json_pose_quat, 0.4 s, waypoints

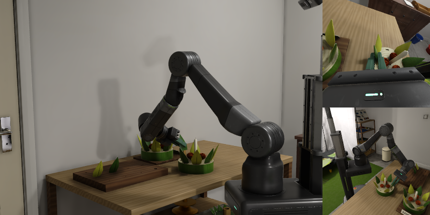R 281 -512 106, -77 -34 -54, -58 72 37, 9. Base. Camera 536 1431 533, -8 -99 -13, -100 8 -1
{"arm": {"position": [0.281, -0.512, 0.106], "rotation": [0.478, 0.371, -0.796, -0.008], "gripper": 0.009}, "base": [0.000, 0.000, 0.000]}

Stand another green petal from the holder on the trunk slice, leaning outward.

{"arm": {"position": [0.279, -0.515, 0.102], "gripper": 0.008}}
